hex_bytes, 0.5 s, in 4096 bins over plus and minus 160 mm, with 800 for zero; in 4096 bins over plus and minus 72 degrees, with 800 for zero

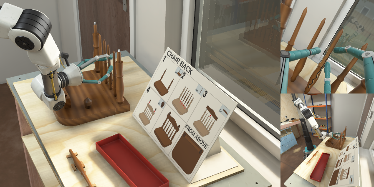R -128 843 1551, 76 0 65, 65 0 -76, 36, tips 0 -24 200, 21 12 199, -21 13 200. Base. Camera 1018, 0 54 84, 100 0 0

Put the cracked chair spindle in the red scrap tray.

800800800800800800DCF8009027EC800800800800800800800800800
